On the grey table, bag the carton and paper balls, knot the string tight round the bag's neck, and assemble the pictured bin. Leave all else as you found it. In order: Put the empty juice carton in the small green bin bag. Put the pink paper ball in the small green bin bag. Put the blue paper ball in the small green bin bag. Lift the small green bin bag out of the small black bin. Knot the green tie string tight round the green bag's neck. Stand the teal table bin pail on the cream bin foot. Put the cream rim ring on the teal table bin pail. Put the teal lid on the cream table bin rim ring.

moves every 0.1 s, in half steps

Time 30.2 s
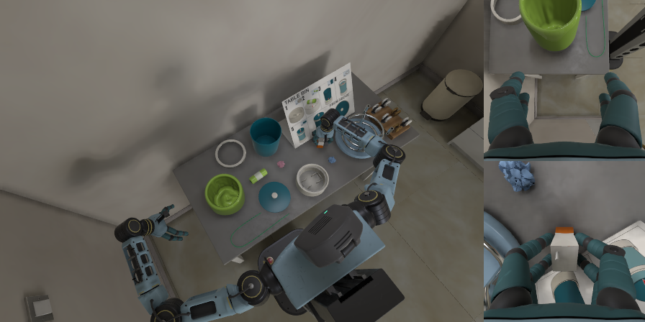C566 R576816413500600500400500508028t519478631i519522631m481522631r481477631e623748354 L406762297543587526553500415112t519566631i519434631m481434631r481566631e422725217

Rt500501500i500498500m500499500r500501500
Rt500504499i500493498m500494498r500506498
Rt500506497i500490496m500490496r500509496
Rm500491497r500509497
Ri500491497
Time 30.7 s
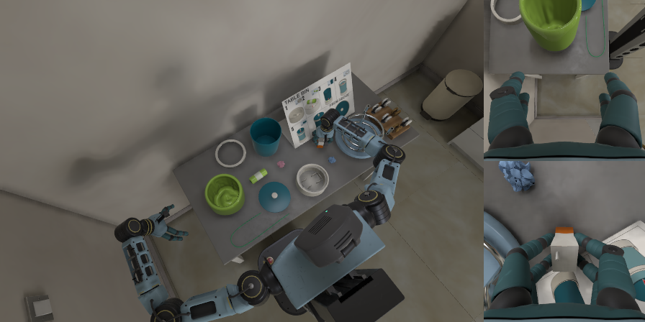C566 R576816413500600500400500508024t519480631i519521631m481520631r481480631e623748354 L406762297543587526553500415112t519566631i519434631m481434631r481566631e422725217

Rt500505499
hold
hold
R495458497
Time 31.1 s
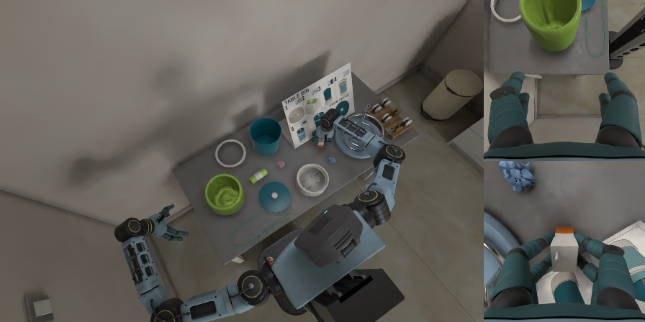C566 R576816413500600500400500508025t519480631i519521631m481520631r481480631e623748354 L406762297543587526553500415112t519566631i519434631m481434631r481566631e422725217

R487418491500498500500
R463400473502494501500
R441408455503490503500
R422420442506486505500
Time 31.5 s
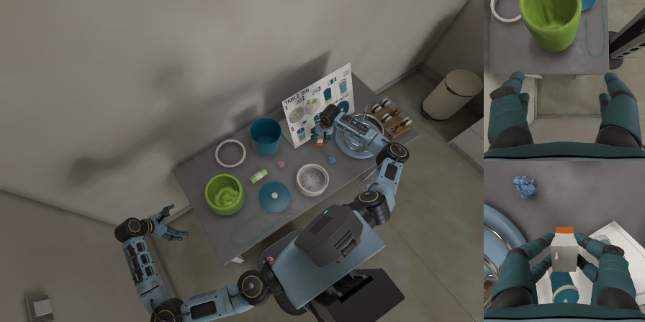C566 R570802410499600501400499506025t519480631i519521631m481520631r481480631e625745354 L406762297543587526553500415112t519566631i519434631m481434631r481566631e422725217

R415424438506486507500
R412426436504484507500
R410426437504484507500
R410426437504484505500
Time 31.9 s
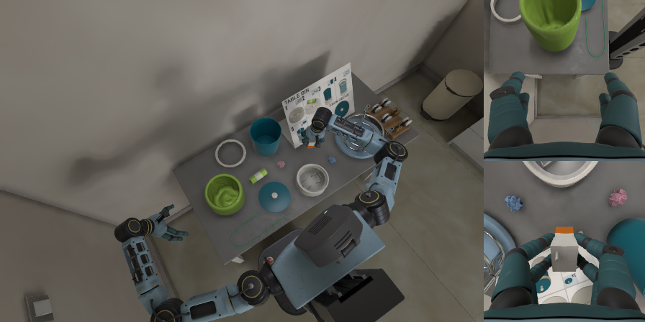C566 R555789399496600505400496496025t519480631i519521631m481520631r481480631e622744356 L406762297543587526553500415112t519566631i519434631m481434631r481566631e422725217

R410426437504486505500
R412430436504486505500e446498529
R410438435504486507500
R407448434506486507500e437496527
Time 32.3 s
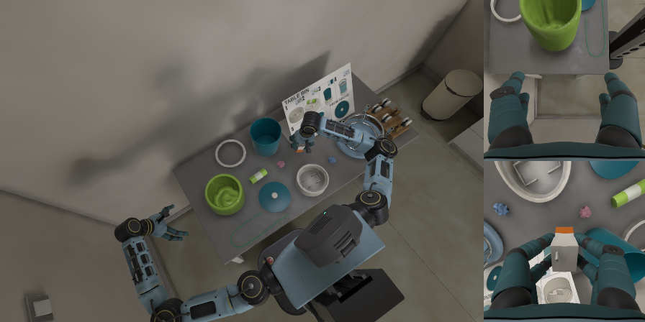C566 R539777388492599507401493488025t519480631i519521631m481520631r481480631e613744361 L406762297543587526553500415112t519566631i519434631m481434631r481566631e422725217

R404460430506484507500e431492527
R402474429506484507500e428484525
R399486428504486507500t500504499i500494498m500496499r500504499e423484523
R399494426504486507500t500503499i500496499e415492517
